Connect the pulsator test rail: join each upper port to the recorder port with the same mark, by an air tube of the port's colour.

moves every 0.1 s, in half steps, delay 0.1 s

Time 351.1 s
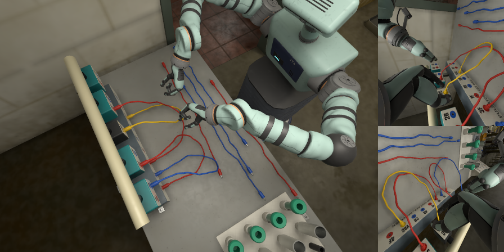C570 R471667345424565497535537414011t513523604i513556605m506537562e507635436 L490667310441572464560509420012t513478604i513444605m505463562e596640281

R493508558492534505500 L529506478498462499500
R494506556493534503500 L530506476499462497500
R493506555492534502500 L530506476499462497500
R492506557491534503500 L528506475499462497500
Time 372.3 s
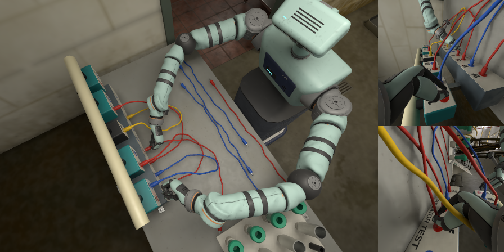C570 R451719301444572459550490414000t516532603i514547604m505537556e489677405 L473681251436571472549510414000t513467604i514455606m505464562e580662259

R475502498 L493504496t501498500i501504499
Rm500501498 Lt501490497i502512496m500500499
Lt501488496i502514495m500500497
Lt500496498i501506498
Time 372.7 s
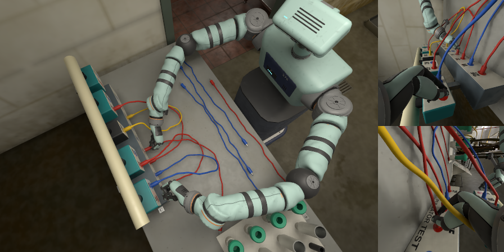C570 R451719301444572459550490414000t516531603i514546604m505537554e490678404 L473681250436571471549510414000t513465605i514457605m505463562e579662259

Lt501496499m500500497
Li501503499m500500497
L493502500t501495498
L490502501
L490502501
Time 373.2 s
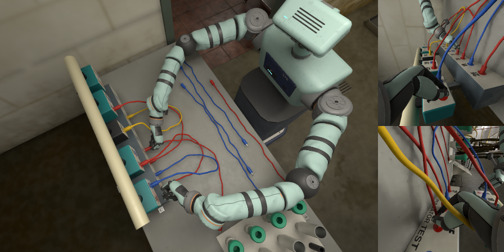C570 R451719301444572459550490414000t516531603i514546604m505538553e490678404 L473682250436571471549510414000t512466605i514457605m505463557e579662260

hold
Lt500496499
hold
hold
R474498500
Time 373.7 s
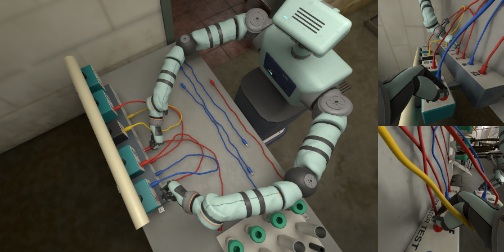C570 R451719301444572459550490414000t516531603i514546604m505538553e490678404 L472682250436571471549510414000t512466604i515457605m505463557e578663260

R472494499 Lt501496498
R472498499
hold
Li501503499
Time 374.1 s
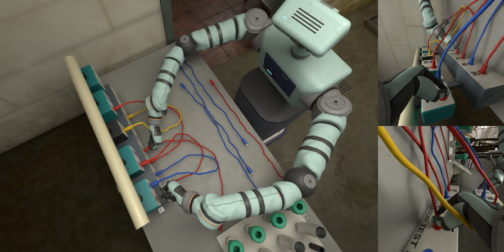C570 R450718301444572459550490414000t516531603i514546604m505538553e490678404 L472682250436571471549510414000t512466604i515457605m505463557e578663260

Lt500497499
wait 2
R476502501 L493502500
R474502500 L489504498
R475502498
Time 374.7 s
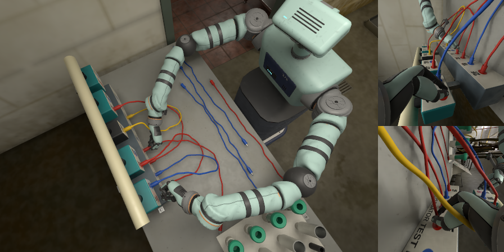C570 R449718301444572459550490414000t516531603i514546604m505538553e490678404 L471682250436571471549510414000t512466604i515457606m505463557e577663260

R478502497 L495502504
R492500502t499513495i502488495m500500501 L507496512t500501500i500499500m500500501
R506496506t498501499i500501500m500499505 L518490516t500508500i499491501m500500504
R510496507t497493501i499509501m500500506 L517490514t500513500i498486500m500500505
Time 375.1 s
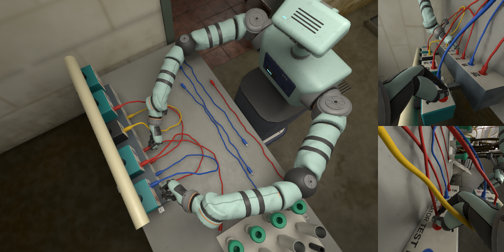C570 R450718301444572459550490414000t515531603i514546604m505538554e490678404 L472682251436571471550510414000t512467604i515456606m505463557e578663260

R510496507t497491501i498510501m500499504 L512492510i498487500
R510492507t498491501i498510501m500500502 L512490508
R510486507t498493501i499504501m500500502 L510486507i499497500
R510474507t499495501e499486502 L508476505t500500501
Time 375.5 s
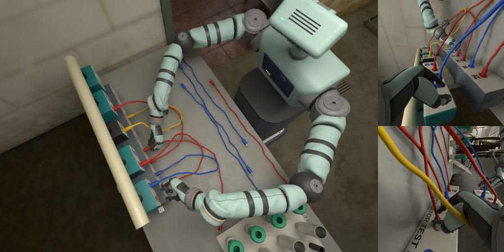C570 R451718302443572459549490413012t513522604i513557605m505537559e489675406 L474681252436571471550510414013t512478604i513443606m505463562e583661257

R508464505i500499500m500500502e499478502 L508464505
R508460505t500499500m500500502e500482500 L507460507
R507464504t500502500e502488501 L506464506
R505478503t501503500e502496497 L505478503
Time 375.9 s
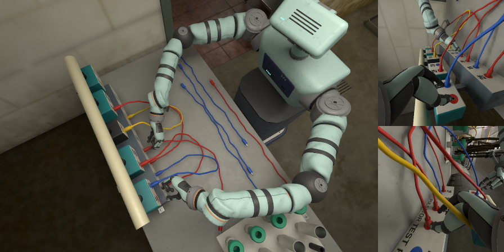C570 R452711303443572459549490413015t512519605i513556605m505537561e488670408 L475674253436571471549510414012t512478605i513443606m505463562e583658257

Rt501503500m500500501e501504496
R503496502
hold
hold
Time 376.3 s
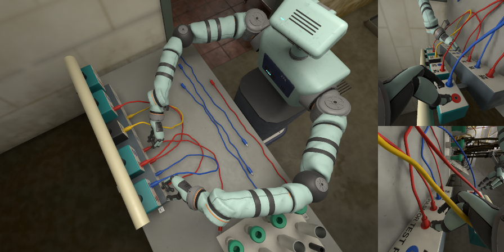C570 R452710303443572460549490413012t513522605i513556605m506537562e488668408 L475673253436571472549510414012t512478605i513443606m505463562e583657257

hold
L505496503
L507494504
R505496503 L507494504
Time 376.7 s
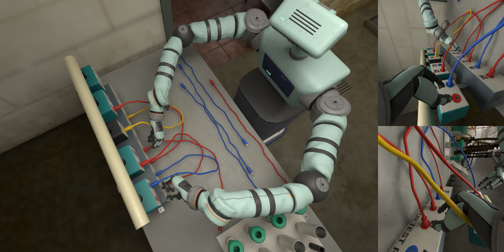C570 R452709303443572459549490413012t513522605i513556605m506537562e488668408 L476672253436571471549510414012t512478605i513443606m505463562e584657257

L507494504
hold
hold
hold
R507484507 L514494507
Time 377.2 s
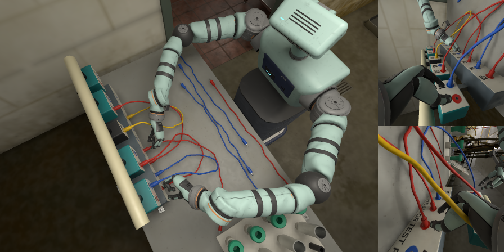C570 R453709303443572459549490413012t513522605i513556605m506537562e488668409 L476672253436571471549510414012t512478605i513443606m505463562e585657257

R514468512 L531488515e528488490
R525448516 L553478525
R532430521 L570472532
R532416521 L564476530
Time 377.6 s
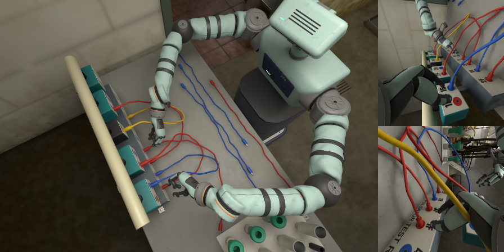C570 R455703305443572460549490413012t513522605i513556605m506537562e488662412 L482670256436571471550510414012t512478605i513443606m505463562e592654254

R528408519e507450519 L545484522
R525404516e511446517 L524490511
R522402514 L508494505
R520406513
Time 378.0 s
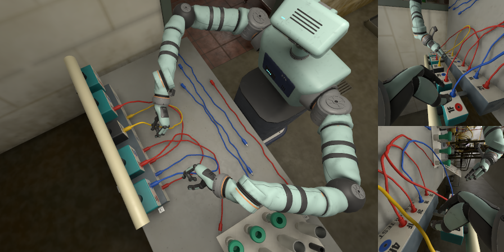C570 R461684309443571459549490413012t513522605i513556605m506537562e490650417 L493666261436571471550510414012t512478605i513443606m505463562e602651251

R518418512
R512446508
R507472504
hold
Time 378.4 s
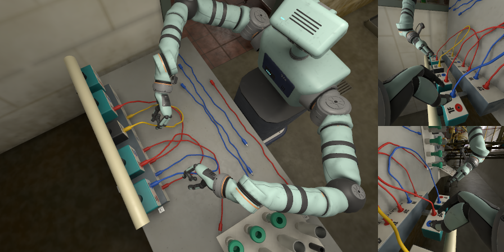C570 R464667311443572460549490413012t513522605i513556605m506537562e492643419 L493666261436571471549510414012t512478605i513443606m505463562e602651251

hold
hold
hold
L503496502
hold
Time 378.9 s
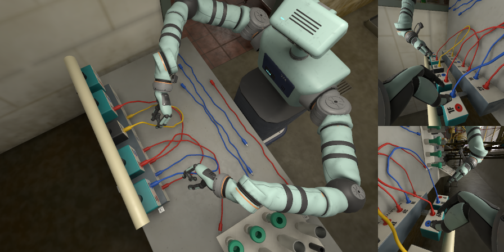C570 R464666311443572460549490413012t513522605i513556605m506537562e492642419 L493666261436571471549510414012t512478605i513443606m505463562e602651251

hold
L502498501
R502498501
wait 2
R501496503 L501496503
Le498492503
Le498476506
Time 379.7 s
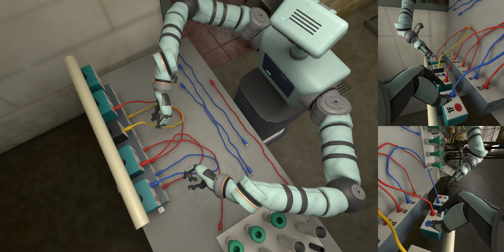C570 R464666310443572460549490413012t513522605i513556605m506537562e492642419 L493666261436571471549510414012t512478605i513443606m505463562e602651251

Re498502496 Le499472509
Le501472510
Le496476509
hold
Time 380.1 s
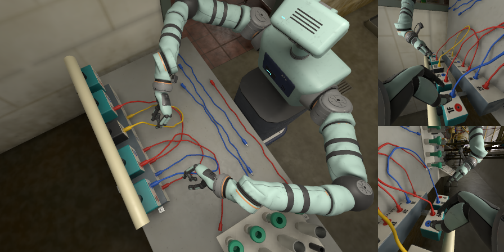C570 R464666311443572460549490413012t513522605i513556605m506537562e492642419 L493667261436571471549510414012t512478605i513443606m505463562e603645253

hold
hold
L510500495498494499500
L518504483498486499500
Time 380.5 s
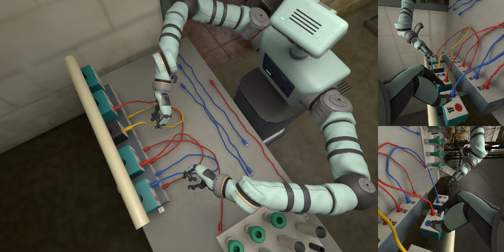C570 R464666310443572459549490413012t513522605i513556605m506537562e492642419 L493666260436571471550510414012t512478605i513443606m505463562e604643253

L531506468498478499500
L541510455497470498500
L547514450497464498500
L548514448497464498500e538482504
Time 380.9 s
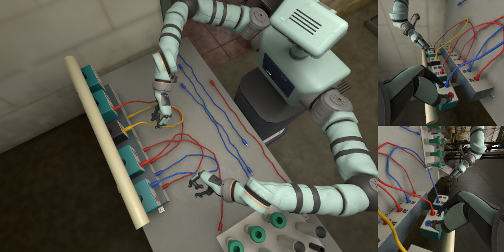C570 R464666310443572459549490413012t513522605i513556605m506537562e492642419 L499669253442571460563508423012t512478605i513443606m505463562e611641253

L547514447495464497500
L546514449496462495500
L547516447496462495500
L548514445497462498500
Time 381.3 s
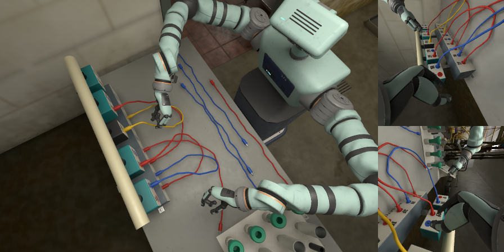C570 R464666310443572459549490413012t513522605i513556605m506537562e492642419 L510673240458571444582504443012t512478605i513443606m505463562e620638253

L548514445497462498500
L546516449496464495500
L540526454496468495500
L531540463497474498500
